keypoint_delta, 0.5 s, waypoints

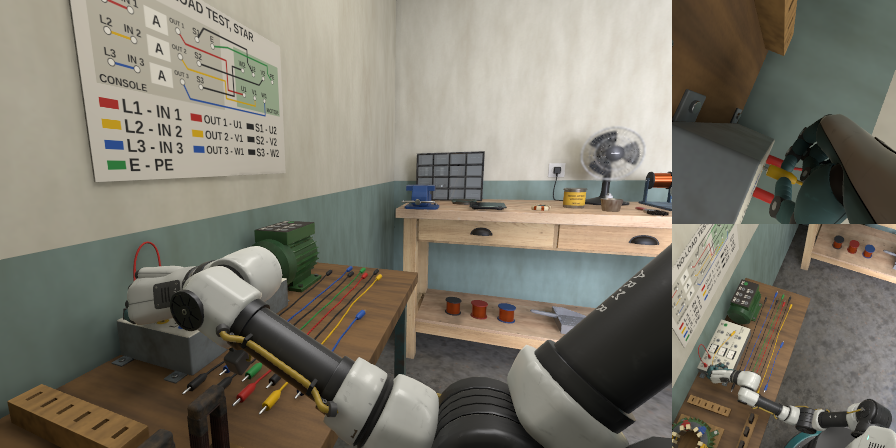R -291 219 517, -43 35 83, -89 -1 -46, 0, tips 17 36 106, 19 56 108, 7 45 63, -10 44 56, -22 42 51. Base. Camera 306, 0 17 99, 100 2 0

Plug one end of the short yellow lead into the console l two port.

R499480504509521495500521490t501496500i500503500m500499500r500500500l500500500 B500500500
